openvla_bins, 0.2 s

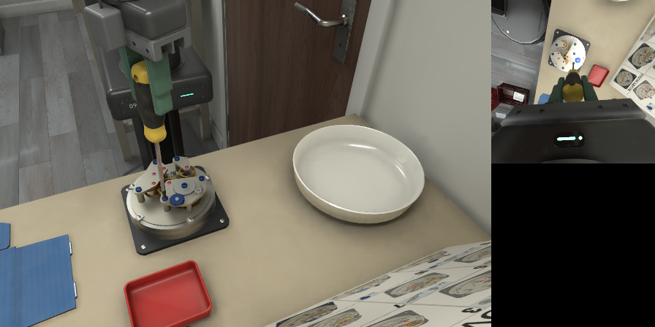R -111 -80 450, -1 72 69, 74 47 -48, 32. Camera 485, 1 -73 -69

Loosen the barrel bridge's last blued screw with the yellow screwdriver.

125 127 129 128 75 76 1
